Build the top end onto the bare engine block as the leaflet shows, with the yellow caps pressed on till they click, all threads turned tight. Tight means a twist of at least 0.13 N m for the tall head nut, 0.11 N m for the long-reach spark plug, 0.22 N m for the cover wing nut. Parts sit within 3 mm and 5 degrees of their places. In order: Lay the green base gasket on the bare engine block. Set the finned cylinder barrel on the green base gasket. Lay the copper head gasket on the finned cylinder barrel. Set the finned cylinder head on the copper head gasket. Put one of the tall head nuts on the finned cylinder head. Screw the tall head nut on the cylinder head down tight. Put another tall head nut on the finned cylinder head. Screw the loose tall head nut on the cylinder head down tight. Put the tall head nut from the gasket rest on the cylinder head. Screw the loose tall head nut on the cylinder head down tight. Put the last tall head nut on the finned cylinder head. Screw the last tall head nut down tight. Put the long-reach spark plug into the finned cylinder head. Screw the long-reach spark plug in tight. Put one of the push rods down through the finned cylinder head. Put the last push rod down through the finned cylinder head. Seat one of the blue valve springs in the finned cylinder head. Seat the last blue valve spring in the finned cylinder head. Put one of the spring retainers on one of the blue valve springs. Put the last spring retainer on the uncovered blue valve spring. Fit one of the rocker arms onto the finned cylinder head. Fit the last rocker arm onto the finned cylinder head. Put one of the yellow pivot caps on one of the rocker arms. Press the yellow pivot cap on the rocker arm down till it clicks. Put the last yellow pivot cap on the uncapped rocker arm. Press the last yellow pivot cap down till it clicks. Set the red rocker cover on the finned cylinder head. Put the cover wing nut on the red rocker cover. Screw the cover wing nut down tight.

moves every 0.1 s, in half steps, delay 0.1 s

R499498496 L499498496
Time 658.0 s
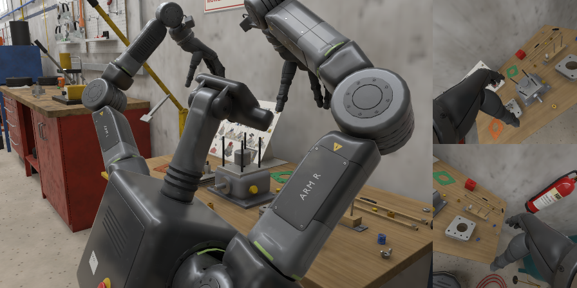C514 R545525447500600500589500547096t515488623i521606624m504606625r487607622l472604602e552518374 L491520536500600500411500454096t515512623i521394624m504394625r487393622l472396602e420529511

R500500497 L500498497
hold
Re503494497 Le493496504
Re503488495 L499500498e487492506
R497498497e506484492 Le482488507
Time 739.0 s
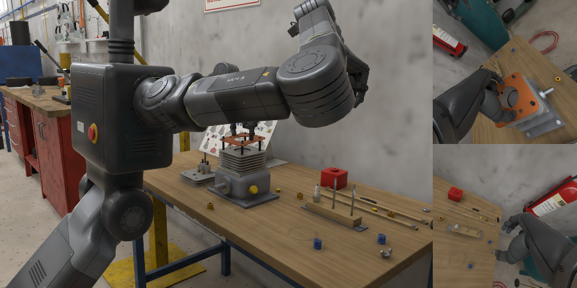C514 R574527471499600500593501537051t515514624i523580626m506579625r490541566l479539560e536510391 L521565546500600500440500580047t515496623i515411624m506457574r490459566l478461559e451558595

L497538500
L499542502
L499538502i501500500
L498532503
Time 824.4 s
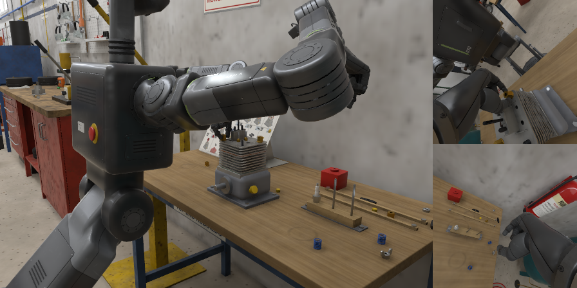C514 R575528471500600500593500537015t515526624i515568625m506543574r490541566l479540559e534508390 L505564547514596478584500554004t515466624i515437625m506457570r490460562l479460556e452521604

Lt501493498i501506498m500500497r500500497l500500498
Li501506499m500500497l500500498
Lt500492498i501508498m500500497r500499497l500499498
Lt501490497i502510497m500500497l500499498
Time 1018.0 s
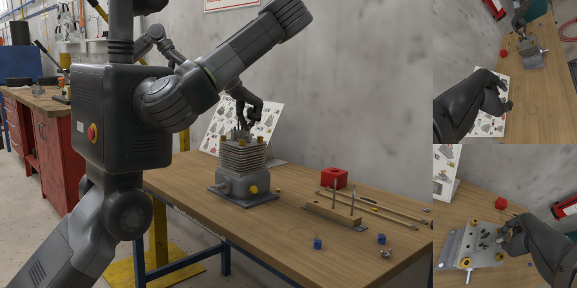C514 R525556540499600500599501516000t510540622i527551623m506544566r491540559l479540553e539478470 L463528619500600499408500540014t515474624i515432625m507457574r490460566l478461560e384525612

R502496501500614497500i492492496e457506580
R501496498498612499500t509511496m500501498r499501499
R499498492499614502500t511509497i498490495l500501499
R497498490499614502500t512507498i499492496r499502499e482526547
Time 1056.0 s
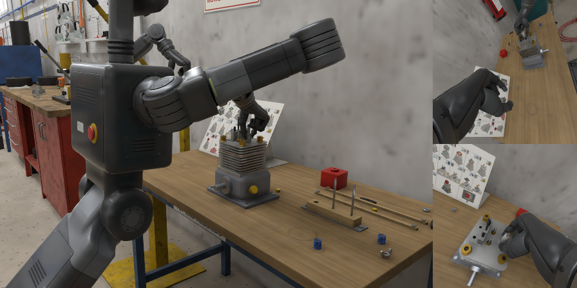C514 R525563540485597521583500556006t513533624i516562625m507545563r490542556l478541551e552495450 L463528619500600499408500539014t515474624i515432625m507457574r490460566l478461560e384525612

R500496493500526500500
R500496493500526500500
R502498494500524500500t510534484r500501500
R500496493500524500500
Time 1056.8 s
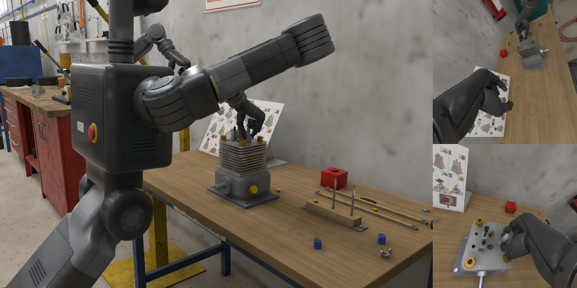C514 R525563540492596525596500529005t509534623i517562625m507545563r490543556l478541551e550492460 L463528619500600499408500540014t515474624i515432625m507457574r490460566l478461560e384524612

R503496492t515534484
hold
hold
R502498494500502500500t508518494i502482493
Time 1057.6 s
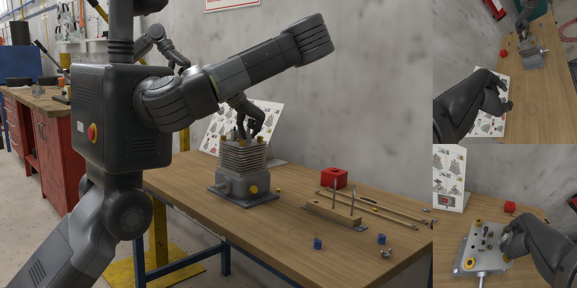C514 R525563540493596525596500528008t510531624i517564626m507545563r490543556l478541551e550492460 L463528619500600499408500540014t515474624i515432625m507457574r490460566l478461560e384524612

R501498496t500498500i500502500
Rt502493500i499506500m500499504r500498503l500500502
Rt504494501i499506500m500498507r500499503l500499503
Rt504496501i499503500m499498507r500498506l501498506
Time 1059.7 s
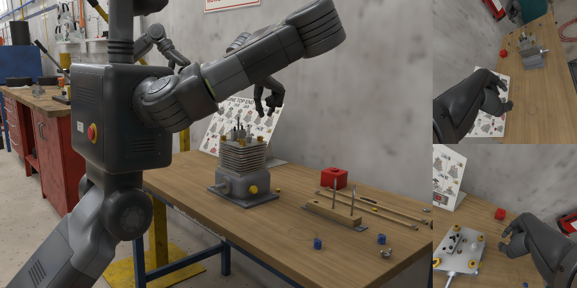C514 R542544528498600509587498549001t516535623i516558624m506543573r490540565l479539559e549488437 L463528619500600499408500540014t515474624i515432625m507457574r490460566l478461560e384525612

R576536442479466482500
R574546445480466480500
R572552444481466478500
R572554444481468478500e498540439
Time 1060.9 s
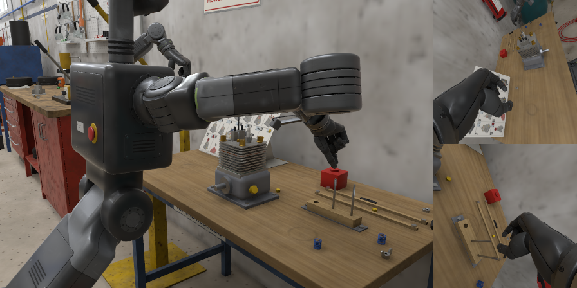C514 R583575497540591489540493591009t515530624i515563625m506543574r490540566l479539560e546513404 L463528618500600499408500540014t515474624i515432625m507457574r490460566l478461560e384525612

R501524498
hold
hold
hold
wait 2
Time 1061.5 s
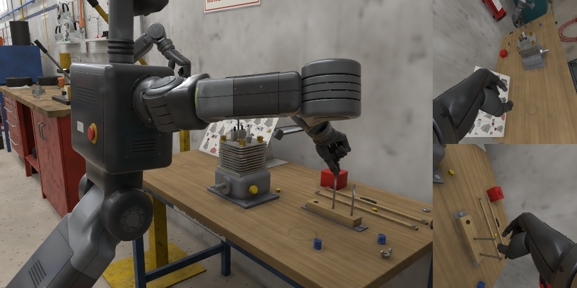C514 R583579497541591489540493591009t515530624i515563625m506543574r490540566l479539560e546514404 L463528619500600499408500540014t515474624i515432625m507457574r490460566l478461560e384525612

R499498502
hold
hold
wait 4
R498516499
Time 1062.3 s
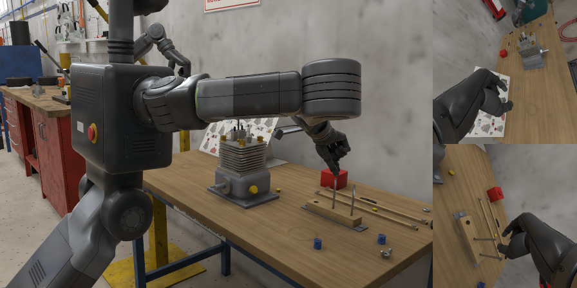C514 R583579497541591489540493591009t515530624i515563625m506543574r490540566l479539560e547514405 L463528619500600499408500540014t515474624i515432625m507457574r490460566l478461560e384525612

R497534500
R497540500498500499500
R500530500e505518504
R498516499
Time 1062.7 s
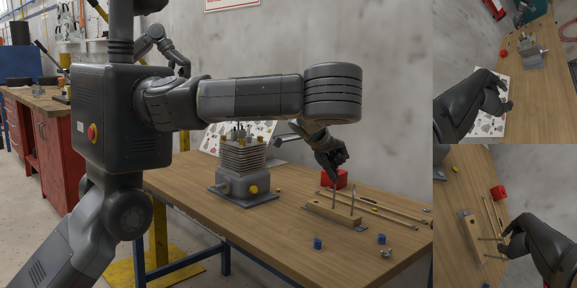C514 R583585497541590489540493592009t515530624i515563625m506543574r490540566l479539560e548516406 L463528619500600499408500540014t515474624i515432625m507457574r490460566l478461560e384525612

R500506497
hold
Rt500503500i500498500
Rt500505500i501496500
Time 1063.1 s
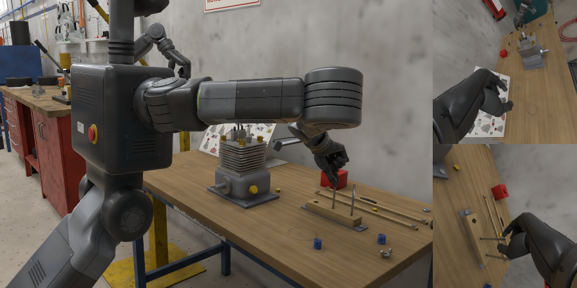C514 R583586497541590489540493591009t515530624i515563625m506543574r490540566l479539560e548517406 L463528619500600499408500540014t515474624i515432625m507457574r490460566l478461560e384525612

Rt500505500
Rt499505500i500495500
Rt500504500i500496500
Rt500504500i500496500
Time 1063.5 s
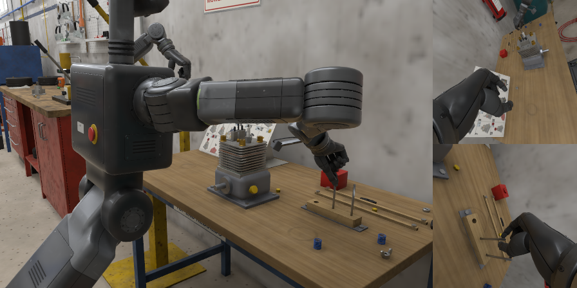C514 R583586497541590488540493591000t515536624i516558625m506543574r490540566l479539560e548517406 L463528619500600499408500540014t515474624i515432625m507457574r490460566l478461560e384525612

Rt500504500i500495500
Rt500505500i501495500
Rt501503499i501496499
Rt501507497i501493497m500500497r500500497l500500497
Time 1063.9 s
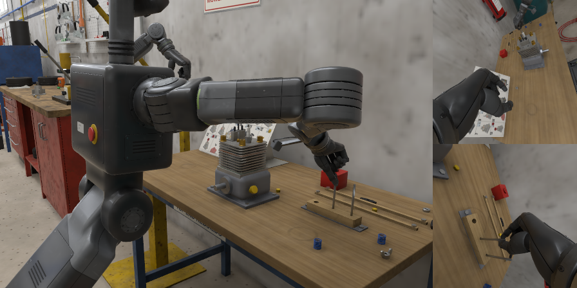C514 R583586497541590489540493591000t515538625i516556626m506543574r490540566l479539560e548517406 L463528619500600499408500540014t515474624i515432625m507457574r490460566l478461560e384525612

Rl501500497
Rt500510497i501491497m500500497r500500497
Rm500500497r500500497l501501497
Rt500508498i501492498m500500497
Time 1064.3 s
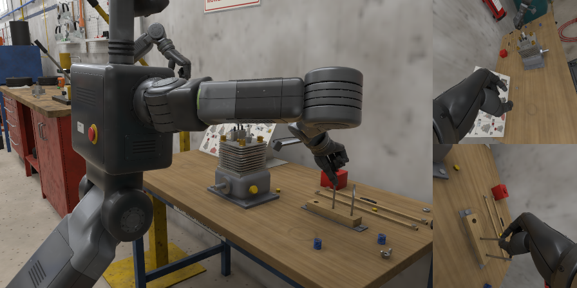C514 R583586497541590489540493591000t515539624i516555626m506543571r490540563l479539557e548517406 L463528619500600499408500540014t515474624i515432625m507457574r490460566l478461560e384525612

Rt501506499i501494499m500500497r500501497
Ri501494498l500501499
R500496500m500501499
R500490500r499501500
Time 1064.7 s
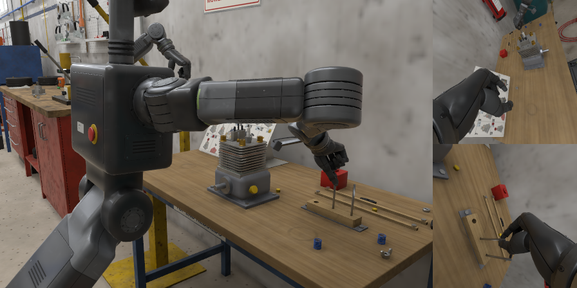C514 R583586497541590489540493591000t515538625i516555626m506543568r491541560l479541554e548517406 L463528619500600499408500540014t515474624i515432625m507457574r490460566l478461560e384525612

R500482500
R498478499
R500468497
R500454497
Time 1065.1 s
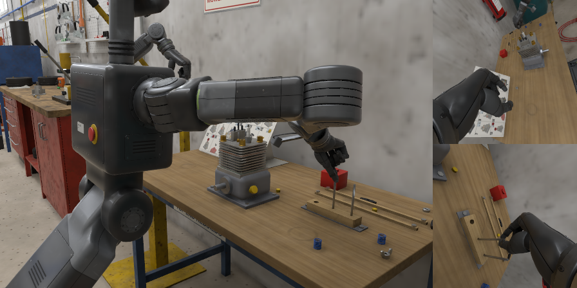C514 R583583497541590489540493591000t515539625i516555626m506544568r490541560l479541554e547517406 L463528619500600499408500540014t515474624i515432625m507457574r490460566l478461560e384525612

R495432504
R484410515500502500500
R472396524500506500500
R463396532499508502500e506446529
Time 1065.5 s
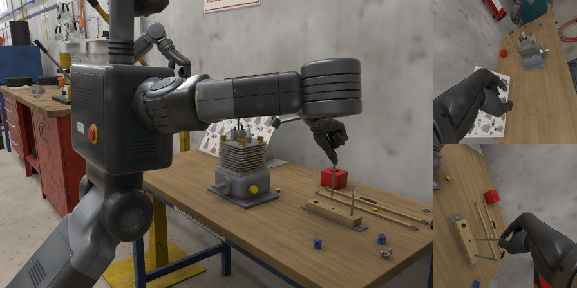C514 R581568499541590488541493591000t515539625i516555626m506544568r490541560l479541554e546513405 L463528618500600499408500540014t515474624i515432625m507457574r490460566l478461560e384525612

R458398536499508502500
R458398539497508500500
R458400539497508500500
R458398539499508502500
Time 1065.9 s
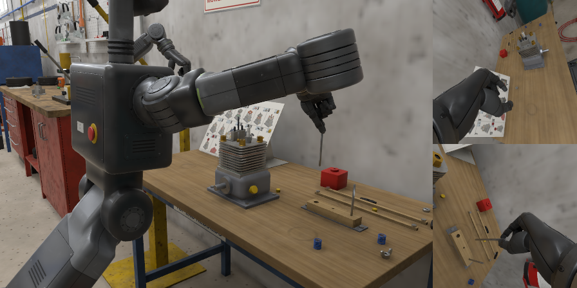C514 R573548507540590485546494589000t515539625i516555626m506544568r490541560l479541554e547502412 L463528619500600499408500539014t515474624i515432625m507457574r490460566l478461560e384525612

R457398538499508502500
R458400536500510500500e486430552
R456404539500510500500
R450408543499508502500
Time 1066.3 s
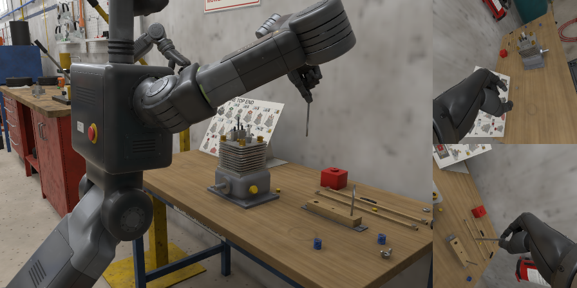C514 R563525516538591482552495585000t515539625i516555626m506544568r490541560l479541554e545485425 L463528619500600499408500540014t515474624i515432625m507457574r490460566l478461560e384524612

R442418551499508502500
R433434560499510502500
R425456566499510502500e465442591
R419474572500508500500e461448596
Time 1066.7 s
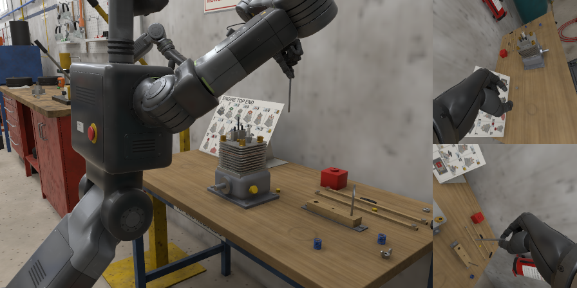C514 R552512526536591479557497582000t515539625i516555626m506544568r490541560l479541554e542476437 L463528619500600499408500540014t515474624i515432625m507457574r490460566l478461560e384525612

R416488575500508500500e459458599
R418498573500508500500e457468600
R419510572499508502500e455478601
R420524570499508502500e453488600
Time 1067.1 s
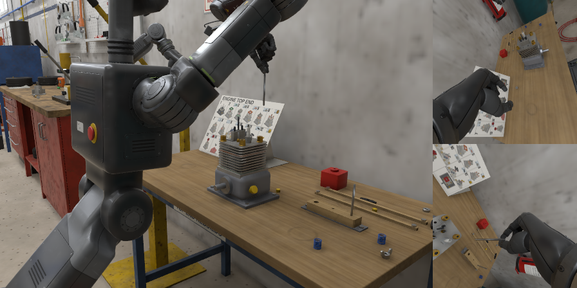C514 R535511541535591476562497579000t515539625i516555626m506544568r490541560l479541554e533467457 L463528619500600499408500540014t515474624i515432625m507457574r490460566l478461560e384525612

R429548562499510502500e459500592
R443572550502510501500
R459586534502508501500
R473590522502506501500
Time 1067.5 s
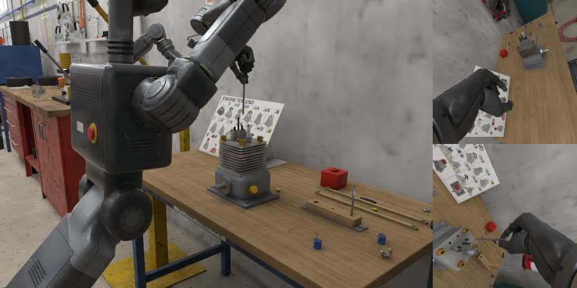C514 R521522554532591473567498574000t515539625i516555626m506544568r490541560l479541554e525467476 L463528619500600499408500540014t515474624i515432625m507457574r490460566l478461560e384525612

R483578512499504502500
R491560506
R496538499
R500518497
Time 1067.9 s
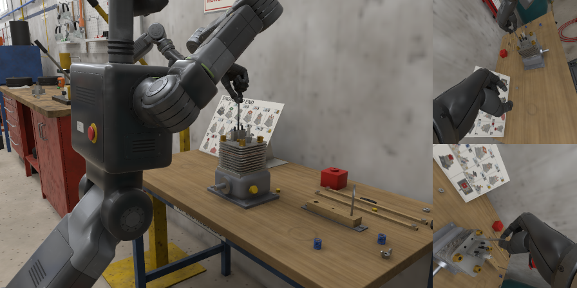C514 R517538557531591472569499573000t515539625i516555626m506544568r490541560l479541554e525473485 L463528619500600499408500540014t515474624i515432625m507457574r490460566l478461560e384525612

hold
hold
R500496497
hold
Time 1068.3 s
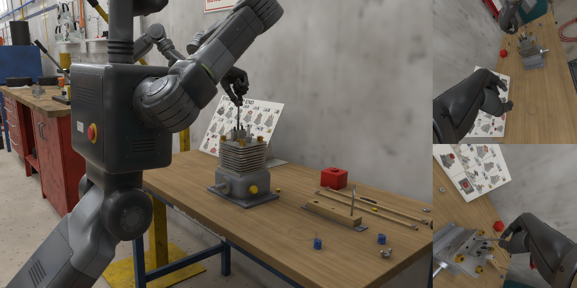C514 R518538557531591472569499573000t515539625i516555626m506544568r490541560l479541554e525473486 L463528619500600499408500540014t515474624i515432625m507457574r490460566l478461560e384525612

hold
hold
R499496494
hold
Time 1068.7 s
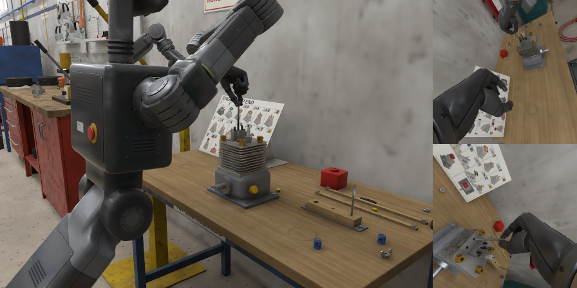C514 R518538557531591472569499573000t515539625i516555626m506544568r490541560l479541554e525473485 L463528619500600499408500539014t515474624i515432625m507457574r490460566l478461560e384525612

hold
hold
hold
hold
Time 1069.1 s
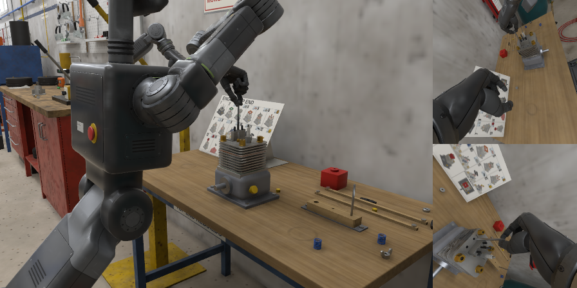C514 R518538556531591472569499573000t515539625i516555626m506544568r490541560l479541554e525473485 L463528619500600499408500540014t515474624i515432625m507457574r490460566l478461560e384525612

hold
R501506498
R501512498
R501512498
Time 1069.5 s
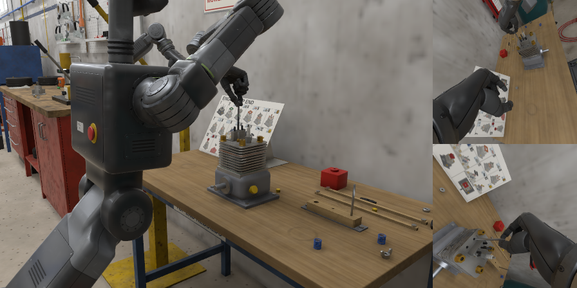C514 R518539557531591472569499573000t515539625i516555626m506544568r490541560l479541554e525473485 L463528619500600499408500540014t515474624i515432625m507457574r490460566l478461560e384525612

R501508498
R500508497
R500510497
R500522497
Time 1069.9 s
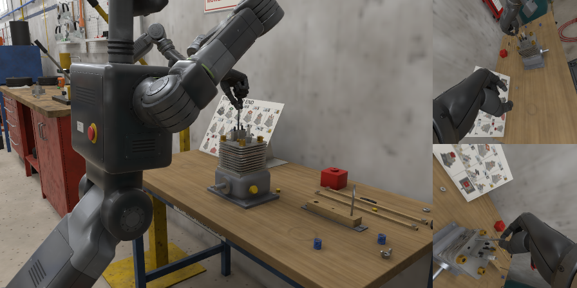C514 R518541557531591472569499573000t515539625i516555626m506544568r490541560l479541554e526474486 L463528619500600499408500540014t515474624i515432625m507457574r490460566l478461560e384525612

R500536497
R500544497
R500542497
R500542497
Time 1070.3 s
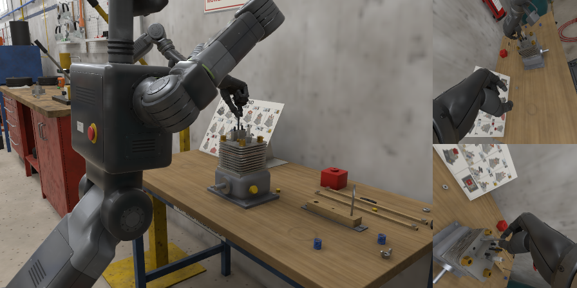C514 R518549557531591472569499573000t515539625i516555626m506544568r490541560l479541554e526477488 L463528619500600499408500540014t515474624i515432625m507457574r490460566l478461560e384525612

R500540497
R500534497
R501526496
Re505514506
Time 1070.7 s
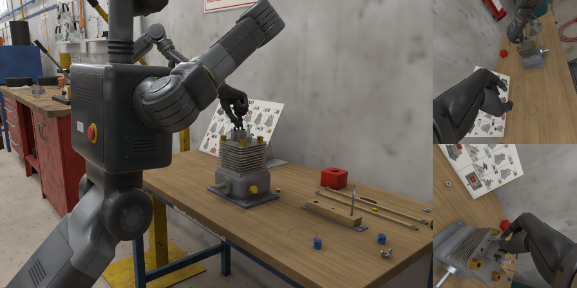C514 R518557557531591472569499573000t515539625i516555626m506544568r490541560l479541554e527480491 L463528619500600499408500540014t515474624i515432625m507457574r490460566l478461560e384525612

R500502497
hold
hold
Rt501505498i501496499
Rt500502500i500499500
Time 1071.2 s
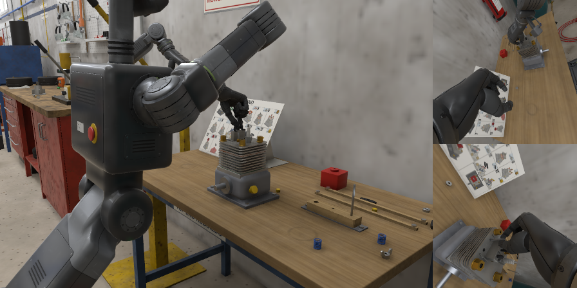C514 R518558557531591472569499573000t515539625i516555626m506544568r490541560l479541554e528482492 L463528619500600499408500540014t515474624i515432625m507457574r490460566l478461560e384525612

R500498497t500499500i500501500
Rt500498500
Rt500498500i500501500
Rt500497500i500502500
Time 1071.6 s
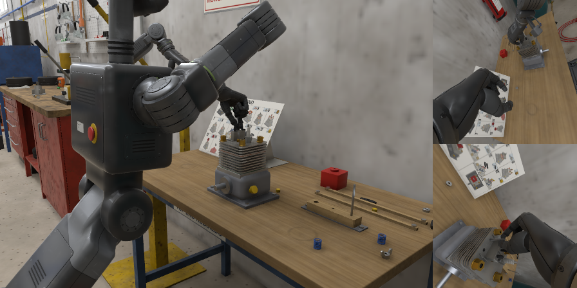C514 R518558557531591472569499573000t515538625i516557626m506544568r490541560l479541554e528482492 L463528619500600499408500540014t515474624i515432625m507457574r490460566l478461560e384525612

Rt500493500i499506500m500500501r500500501l500500501
Rt500492499i499505499m500499503r500499503
Ri499503499m500498504r500498503l500500502
Rt500495500m500499504r500499503
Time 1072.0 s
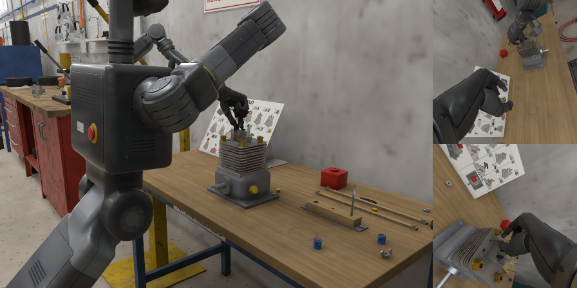C514 R518558557531591472569499573005t515532624i515561625m506544570r490541562l478541555e528482492 L463528619500600499408500540014t515474624i515432625m507457574r490460566l478461560e384525612

Rt500497500r500500502l500500502
Rt500498500m500501502r500500502
Rt500499500r500500502
Rl500499501
Rt500501501m500500501
hold
